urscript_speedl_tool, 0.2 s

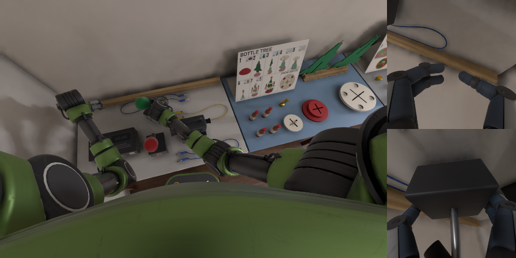R -222 827 446, -43 88 20, -41 1 -91, 103, tips 0 -59 146, 12 62 147, -12 62 147. L -509 738 406, 10 87 49, -90 29 -33, 24, tips 0 21 130, 12 -20 131, -12 -20 131. Base. Camera 895, 0 93 37, 100 0 0

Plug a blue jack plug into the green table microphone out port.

speedl(in_tool([0.009, -0.041, 0.000, 0.13, -0.01, 0.32]), a=5) # right
rq_move(75) # right
set_thumb([0.000, 0.000, 0.000]) # right
set_index([0.000, 0.000, 0.000]) # right
set_middle([0.000, 0.000, 0.000]) # right
speedl(in_tool([0.000, 0.000, 0.000, 0.00, 0.00, 0.00]), a=5) # left
rq_move(206) # left
set_thumb([0.000, 0.000, 0.000]) # left
set_index([0.000, 0.000, 0.000]) # left
set_middle([0.000, 0.000, 0.000]) # left
set_base([0.000, 0.000, 0.00])
